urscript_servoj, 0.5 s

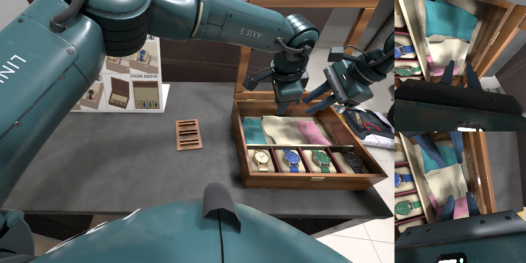R joints 79 62 -70 95 -82 79 -66, 513 -279 120, 19 37 -91, 97 8 24, 28. L joints 112 -16 -116 62 -63 54 163, 503 -192 120, 24 -27 -93, 97 7 23, 28. Torso joints 257. Base. Head 6 49. Camera 107 8 432, 66 7 -75, 10 -100 0
servoj([1.3790, 1.0801, -1.2295, 1.6528, -1.4259, 1.3787, -1.1437]) # right
rq_move(191) # right
servoj([1.9567, -0.2721, -2.0286, 1.0824, -1.1050, 0.9437, 2.8495]) # left
rq_move(190) # left
set_torso([0.257])
set_base([0.000, 0.000, 0.0000])
set_head([0.0997, 0.8513])

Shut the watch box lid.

servoj([1.3929, 1.0798, -1.2237, 1.6535, -1.4149, 1.4056, -1.1342]) # right
servoj([1.9699, -0.2677, -2.0176, 1.0923, -1.0972, 0.9549, 2.8538]) # left
set_base([0.000, 0.000, -0.0001])
set_head([0.1010, 0.8511])
